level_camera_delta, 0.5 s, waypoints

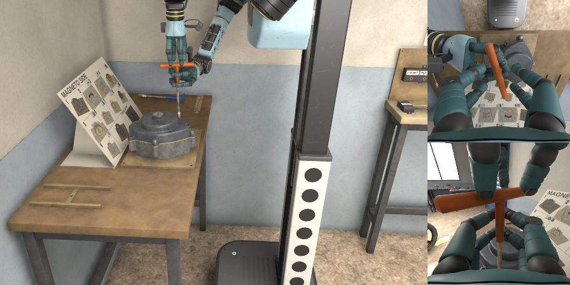R -130 429 1259, -38 -1 -92, -92 -1 38, 0, tips 19 -2 130, 19 8 130, -19 6 130, -19 -4 129. L -124 360 1272, 0 100 0, -8 0 -100, 40, tips 19 28 131, 19 -29 131, -19 -28 131, -19 28 131. Base. Camera 1520, 0 47 88, 100 0 0

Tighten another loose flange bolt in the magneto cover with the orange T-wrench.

R500500500500500500501t500513492i500478487m500480488r500519489 L500515500500496500489t500495500i500505500m500505500r500495500 B500500500
